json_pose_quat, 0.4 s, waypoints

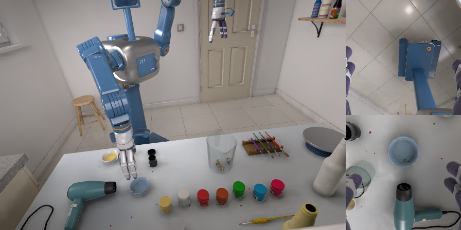R 618 -511 160, 0 0 -100, 74 -67 0, 111, tips 0 -65 146, 12 63 146, -12 63 146. L 548 225 457, 0 0 -100, 0 -100 0, 126, tips 0 75 145, 12 -74 147, -12 -74 147. Camera 1071 -742 621, -60 62 -51, 75 65 -10
{"right": {"position": [0.618, -0.511, 0.160], "rotation": [0.000, -0.913, -0.407, 0.001], "gripper": 0.111, "thumb": [0.000, -0.065, 0.146], "index": [0.012, 0.063, 0.146], "middle": [-0.012, 0.063, 0.146]}, "left": {"position": [0.548, 0.225, 0.457], "rotation": [0.000, 1.000, 0.000, -0.001], "gripper": 0.126, "thumb": [0.000, 0.075, 0.145], "index": [0.012, -0.074, 0.147], "middle": [-0.012, -0.074, 0.147]}}

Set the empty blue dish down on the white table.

{"done": true}
